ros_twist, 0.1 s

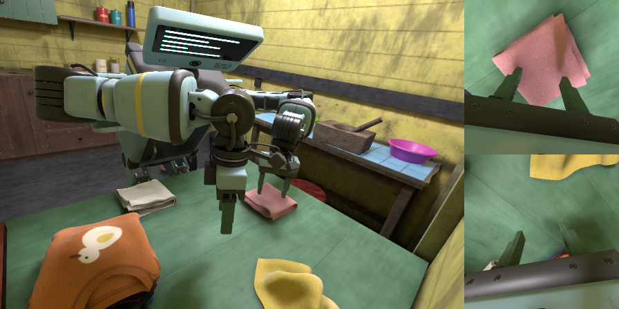R 629 -189 908, 5 1 -100, 82 -58 4, 60. L 548 75 827, -1 -1 -100, -71 -71 1, 64. Base. Camera 888 -439 1203, -66 63 -41, 65 75 12

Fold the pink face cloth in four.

right_twist: {linear: {x: 0.099, y: 0.095, z: -0.037}, angular: {x: 0.02, y: -0.09, z: -0.10}}
right_gripper: {position: 0.057}
left_twist: {linear: {x: 0.001, y: 0.008, z: -0.014}, angular: {x: -0.01, y: -0.08, z: -0.08}}
left_gripper: {position: 0.064}
cmd_vel: {linear: {x: 0.000, y: 0.000}, angular: {z: 0.00}}
